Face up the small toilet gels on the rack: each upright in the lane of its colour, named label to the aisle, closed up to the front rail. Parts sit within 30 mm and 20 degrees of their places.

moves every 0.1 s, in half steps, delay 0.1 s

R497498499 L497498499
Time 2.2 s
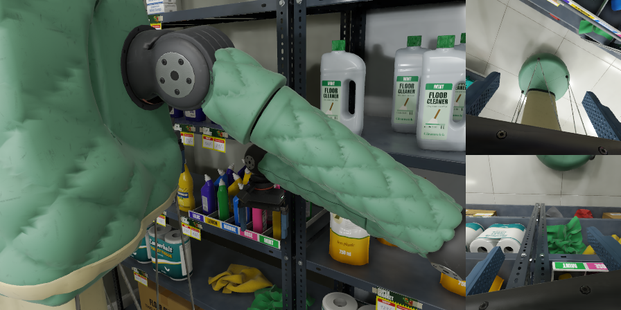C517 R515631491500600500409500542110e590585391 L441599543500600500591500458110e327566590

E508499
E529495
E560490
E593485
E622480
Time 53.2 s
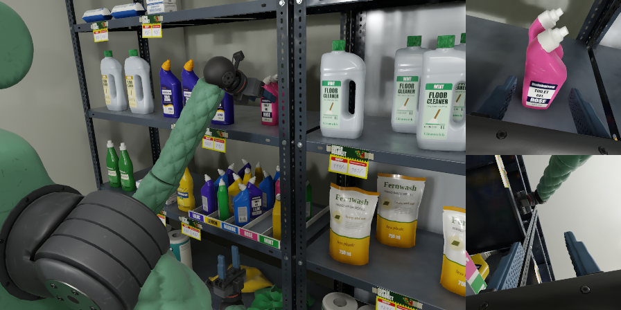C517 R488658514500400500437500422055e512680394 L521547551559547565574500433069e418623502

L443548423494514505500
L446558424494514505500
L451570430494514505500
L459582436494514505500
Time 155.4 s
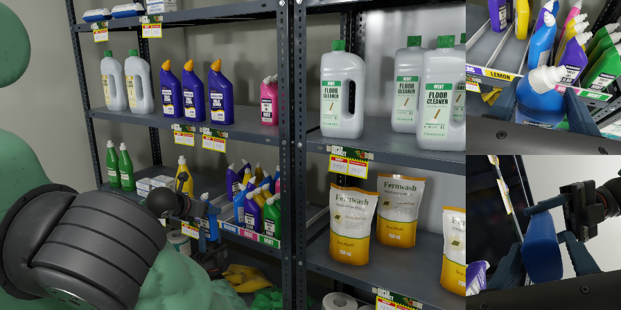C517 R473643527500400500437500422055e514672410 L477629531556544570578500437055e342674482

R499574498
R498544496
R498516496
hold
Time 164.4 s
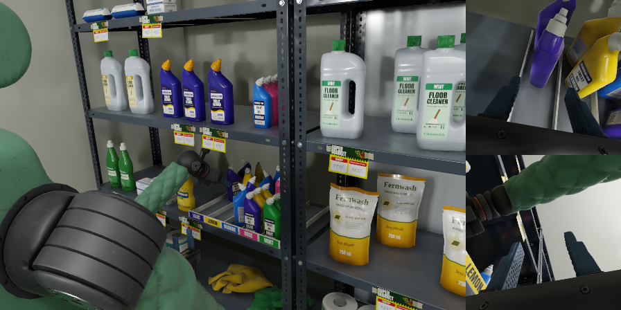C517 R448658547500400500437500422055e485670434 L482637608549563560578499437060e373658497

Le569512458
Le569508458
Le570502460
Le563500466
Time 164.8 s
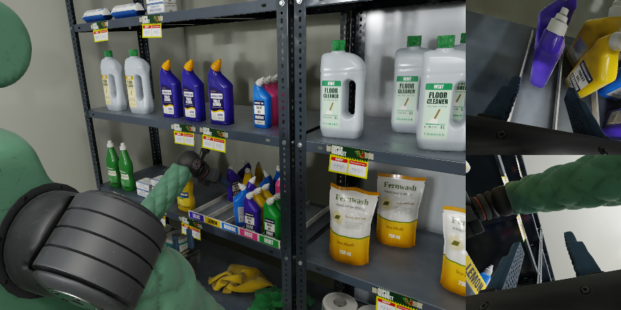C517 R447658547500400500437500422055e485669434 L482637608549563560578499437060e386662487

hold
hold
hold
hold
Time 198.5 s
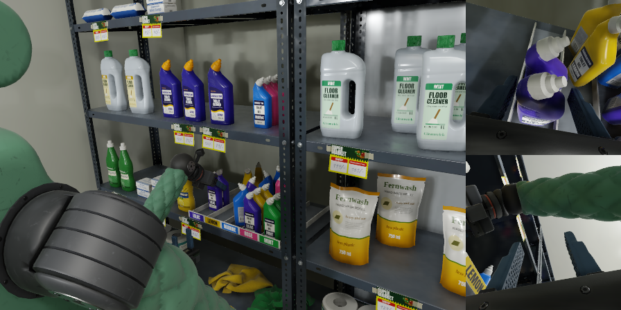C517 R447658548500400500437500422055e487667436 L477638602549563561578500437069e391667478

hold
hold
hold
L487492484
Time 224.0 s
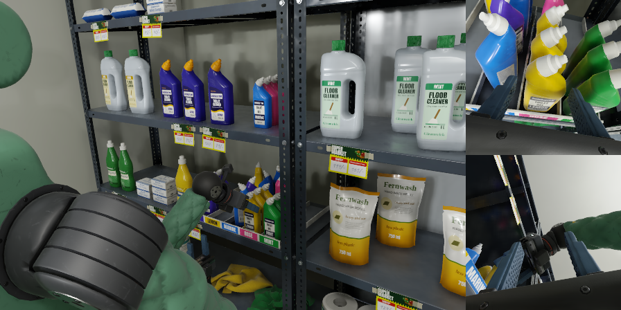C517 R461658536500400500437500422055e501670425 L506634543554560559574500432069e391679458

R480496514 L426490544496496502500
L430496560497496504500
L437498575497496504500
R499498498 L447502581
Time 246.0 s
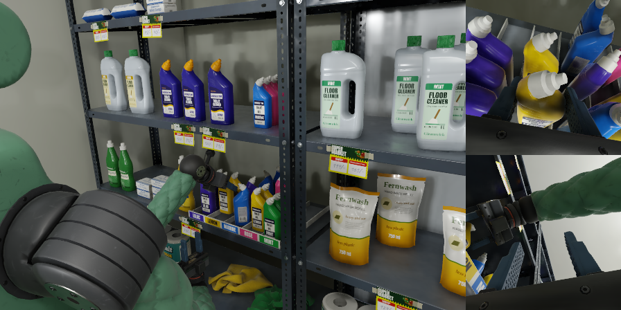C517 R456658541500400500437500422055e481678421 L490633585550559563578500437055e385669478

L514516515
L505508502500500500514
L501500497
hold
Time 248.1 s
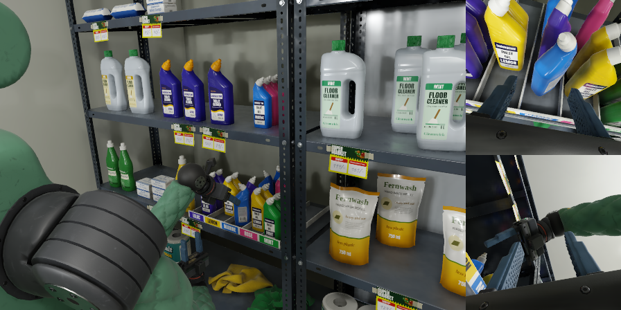C517 R456658540500400500437500422055e481678422 L492634555548564560578500437069e386677464

L559508443496500502500
L545506460
L534502469498500501500
L517500485
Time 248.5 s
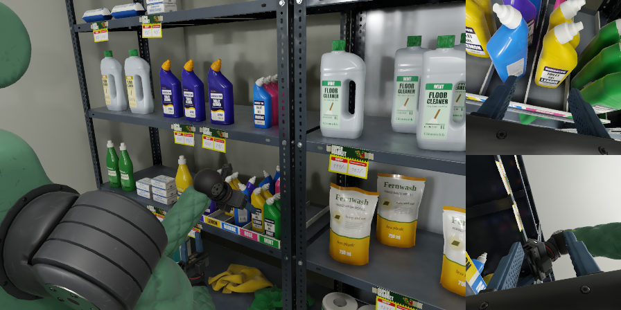C517 R456658540500400500437500422055e481678422 L504636543547566558578500437069e394677459

L504498494
hold
hold
hold
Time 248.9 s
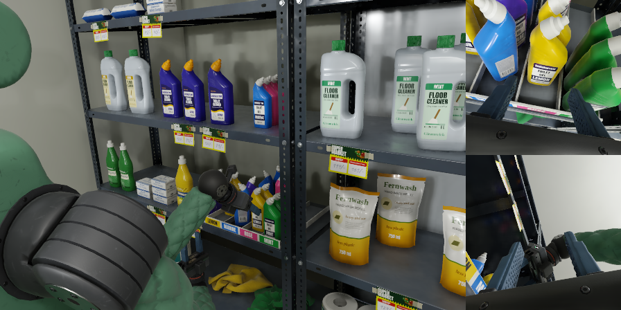C517 R456658540500400500437500422055e481678422 L506636542547567558578500437069e395677458

hold
L497496499
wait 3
L504496512502502499500
L512494523503504496500
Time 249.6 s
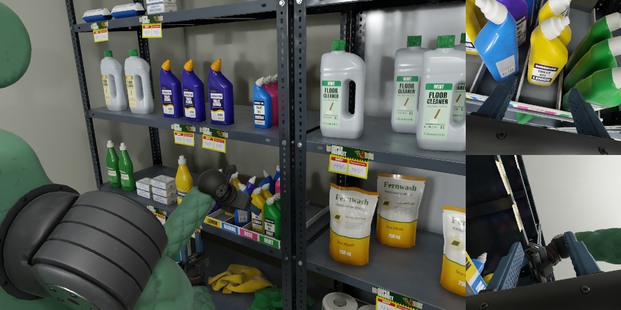C517 R456658540500400500437500422055e481678422 L506636542547566558578500437069e395677458

L522494534504504496500
L529494539506504495500
L536498540508502494500
L538502539508498494500
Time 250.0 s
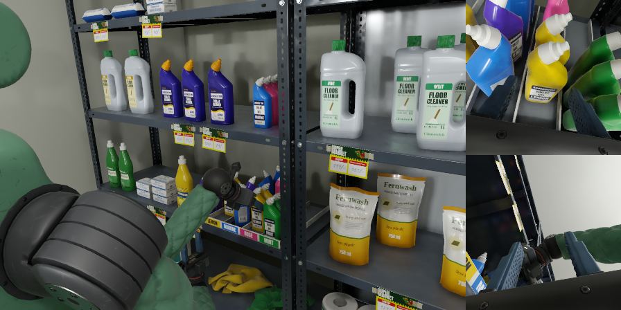C517 R456658541500400500437500422055e481678422 L512636550551563559576500435069e397674462

L533504535506496495500
L524504526504496496500
L512502514
L502498504
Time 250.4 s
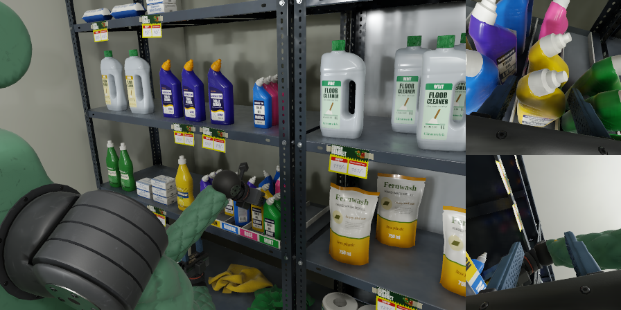C517 R456658540500400500437500422055e481678421 L518638557551559562577500437069e400672464

hold
L496498497500498500460
L497496499500498500460
L497496499500500500460
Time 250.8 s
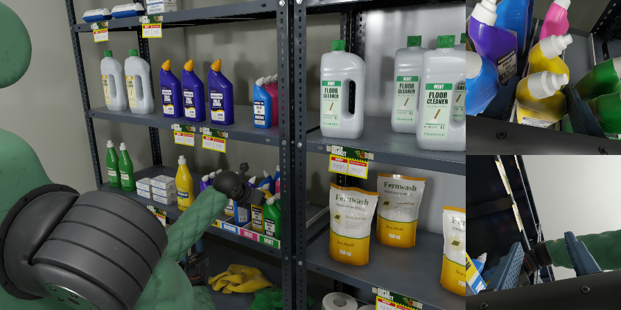C517 R456658540500400500437500422055e481678421 L518638557551559563578500437056e400671464

L497496499500500500490
L496494497500500500490
L495482489500500500490
L489466479
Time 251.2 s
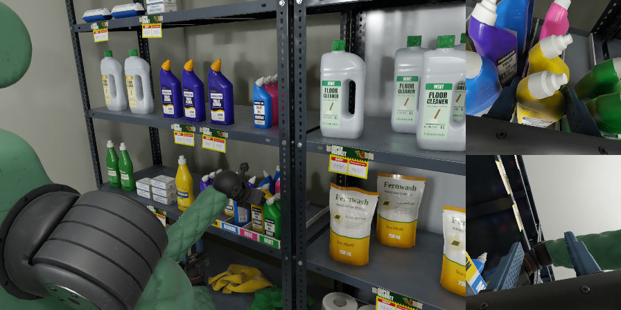C517 R456658540500400500437500422055e481678421 L518637557551559563578500437055e400671464

L476454474498500501500
L460450478497500504500
L440456492
L425468507498500501500
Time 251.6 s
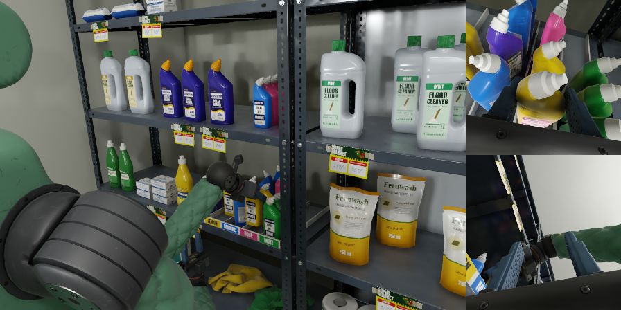C517 R456657540500400500437500422055e481678421 L512629552550560562578500437055e400671464

L415480523496500502500
L413486535
L421494547
L434500551502500499500
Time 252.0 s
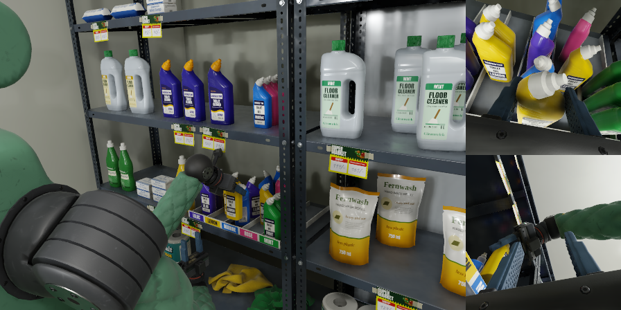C517 R456658540500400500437500422055e481678421 L497626557550562561578500437055e392673467

L452500547504500498500
L470500538504500498500
L488498520
L495496507
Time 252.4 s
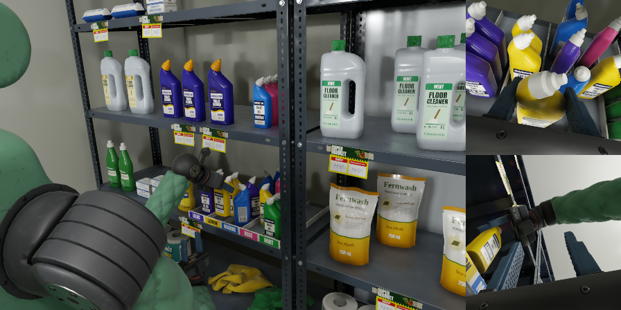C517 R456658541500400500437500422055e482678421 L487626567550561562577500437055e385674471

hold
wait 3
L501498497
hold
hold
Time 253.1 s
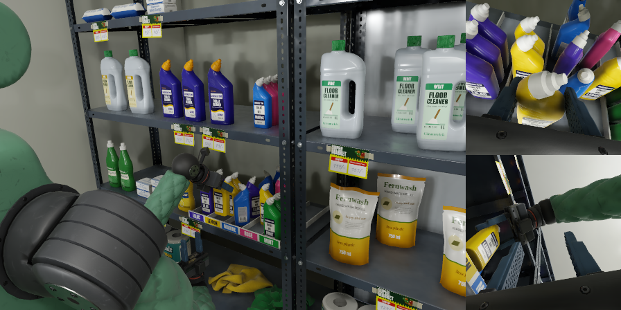C517 R456658541500400500437500422055e481678421 L486627568550560562578500437055e384674472

hold
L495500516502500499500
L491508536
L493522548502500499500
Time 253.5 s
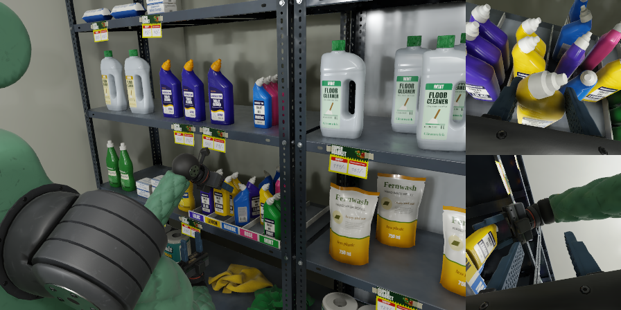C517 R456657540500400500437500422055e481678421 L486627571550560562578500437055e384674472

L500532549
L506538539502500499500
L512536528
L508522512
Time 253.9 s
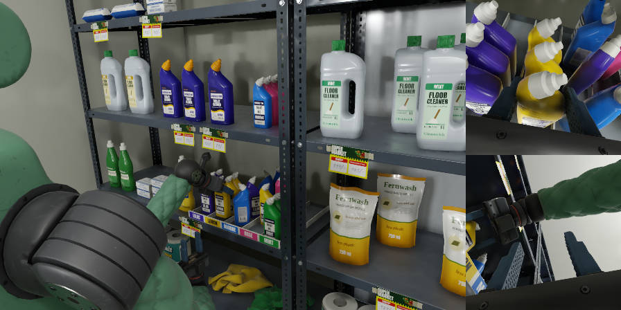C517 R455658541500400500437500422055e481678421 L486635580551559563578500437055e382673475

L503508501502500499515
hold
hold
hold
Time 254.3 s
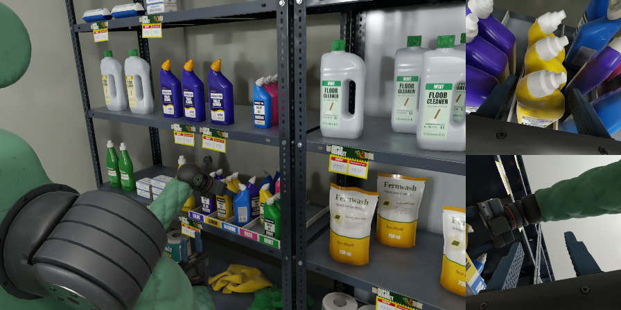C517 R455657540500400500437500422055e482678421 L487638581551558563578500437070e381673474

hold
hold
L501498497
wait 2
L486492485498498501500
L474488471498496501500
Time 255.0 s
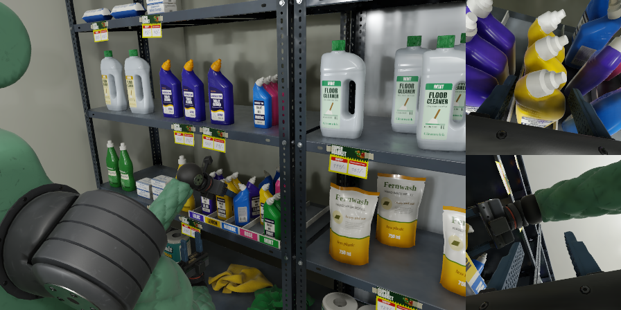C517 R456658541500400500437500422055e481678421 L487638581551559563578500437070e382673474

L467486456498494501500
L471484447496496502500
L492484439495498503500
L518488435496500504500
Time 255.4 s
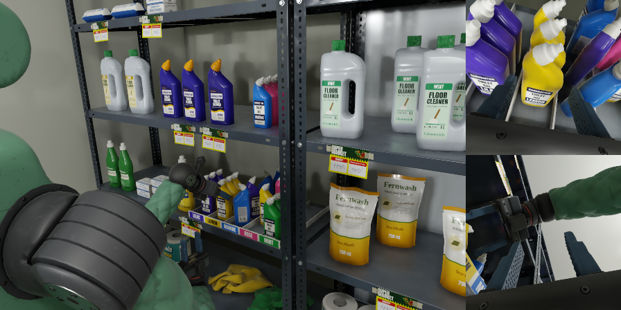C517 R455657540500400500437500422055e481678421 L481635572548561563580500439070e379677470

L545490430497504504500
L563492430496506502500
L577494434495506503500
L582496445496506504500
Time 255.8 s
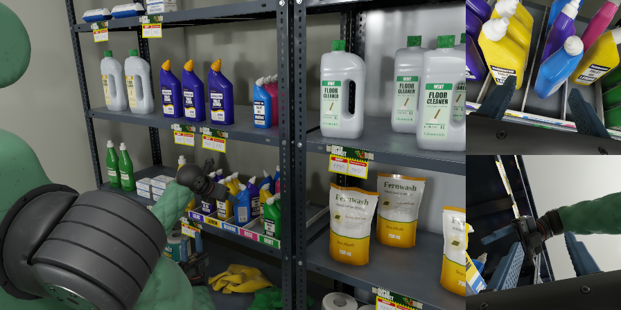C517 R456658541500400500437500422055e481678422 L491634558549563560578499437070e385677465

L584500458497506504500
L576504473497506504500e543478505
L560506490e535478511
L543506501498504501500
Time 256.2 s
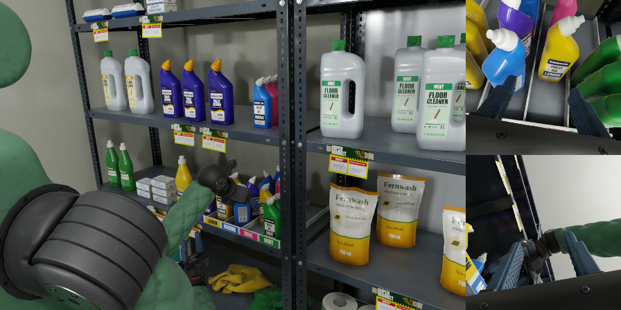C517 R456658540500400500437500422055e481678422 L508635550549566556575500434070e396674463

L521502503
hold
hold
hold
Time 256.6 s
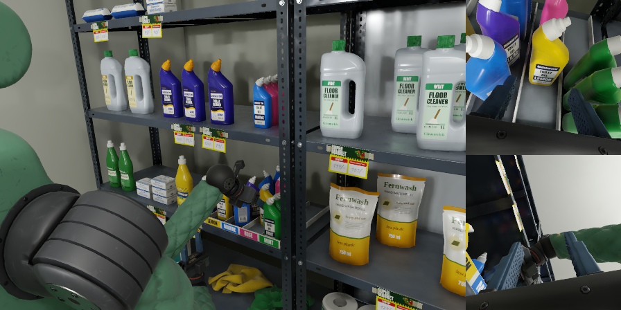C517 R456658540500400500437500422055e481678421 L513636551550567555574500433070e399672464

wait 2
L497498499
L496498500
hold
L497496499
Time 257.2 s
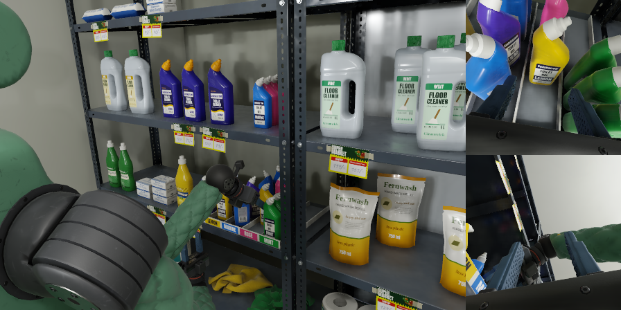C517 R456658540500400500437500422055e481678421 L513636551550567555574500433070e399672464

hold
hold
L510488506500502500500
L519482515
L530482528501502497500
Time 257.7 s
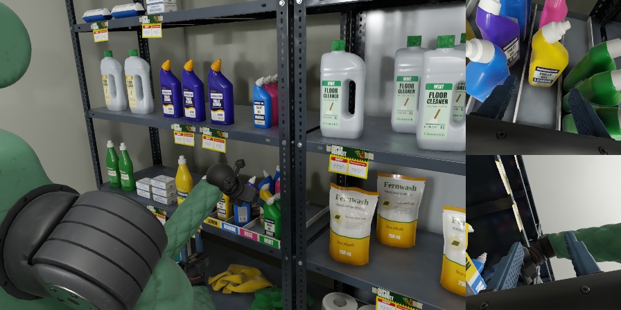C517 R456658540500400500437500422055e481678421 L514635552550567555574500433070e400671465

L535488538503502496500
L540498543504500498500
L540506543504498498500
L531516531504498496500
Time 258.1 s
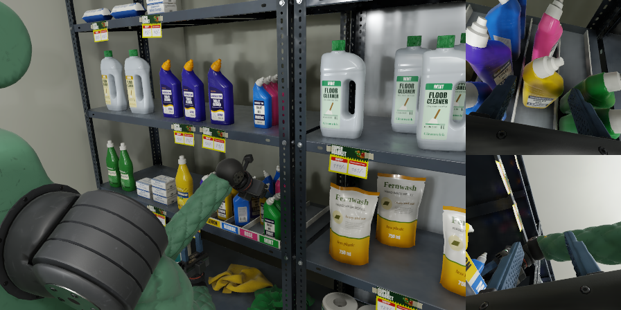C517 R456658541500400500437500422055e481678421 L522634560551565556574500432070e405666470

L521518523504498496500
L510512511
hold
hold
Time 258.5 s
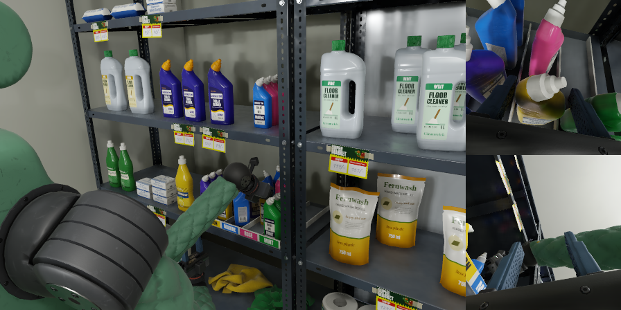C517 R456658540500400500437500422055e481678421 L526638565552563558574500433070e407664471

L496498497500500500460
L497498499500500500460
L497498499500500500460
L497496499500500500460
L496494497500500500490
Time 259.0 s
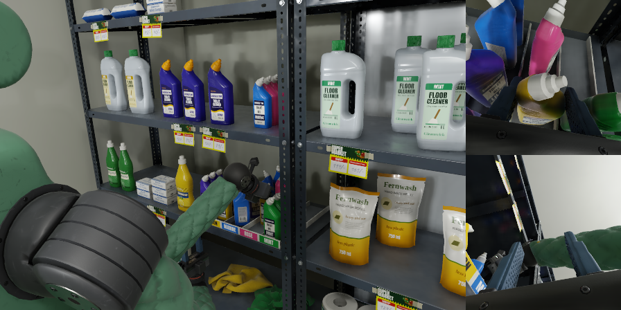C517 R456658540500400500437500422055e481678421 L526638565552563558574500433055e407664471

L487484488500500500490
L477470476500502500490
L462458461
L451456453500500500500
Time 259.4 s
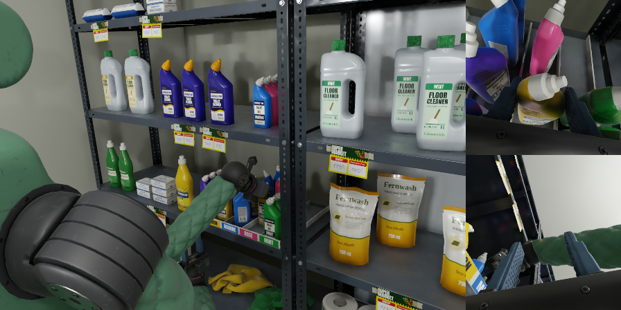C517 R456658541500400500437500422055e482678421 L524635562552563557574500433055e406665470

L438460453
L425470462500498500500
L413480483
L409486506
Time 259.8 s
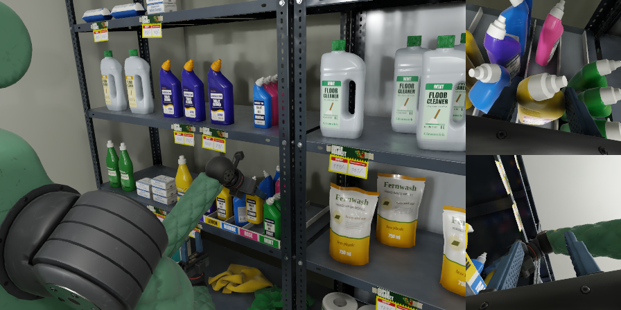C517 R456657540500400500437500422055e481678421 L512628553552564557574500433055e400670467

L408492531502498499500
L410498548503498496500
L423504557
L433504558504500498500
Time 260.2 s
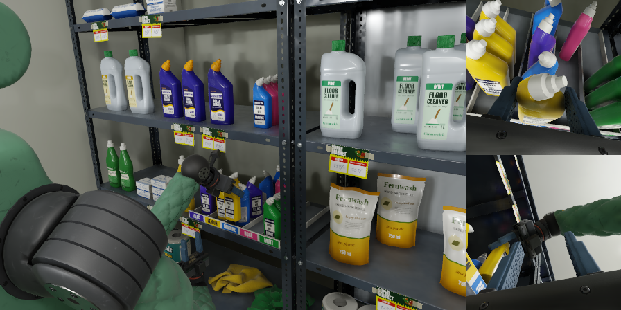C517 R456658541500400500437500422055e481678421 L493627558552563558575499434055e388674468

L450504552504500498500
L465504538504500498500
L483498520
hold
